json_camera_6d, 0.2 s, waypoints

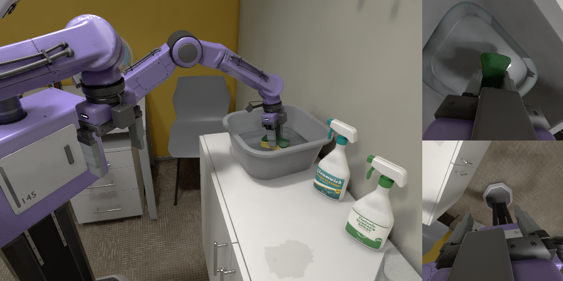R -179 28 574, 0 84 54, -52 46 -71, 94. L 243 0 1114, 18 89 42, -60 44 -67, 43. Camera 712, 0 -84 -54
{"right": {"position": [-0.179, 0.028, 0.574], "rotation": [0.851, 0.282, -0.443, -0.525, 0.465, -0.713], "gripper": 0.094}, "left": {"position": [0.243, 0.000, 1.114], "rotation": [0.780, 0.129, -0.613, -0.598, 0.442, -0.668], "gripper": 0.043}}

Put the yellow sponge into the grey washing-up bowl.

{"right": {"position": [-0.179, 0.028, 0.573], "rotation": [0.851, 0.283, -0.442, -0.525, 0.465, -0.713], "gripper": 0.094}, "left": {"position": [0.247, 0.019, 1.147], "rotation": [0.780, 0.127, -0.613, -0.597, 0.447, -0.666], "gripper": 0.042}}
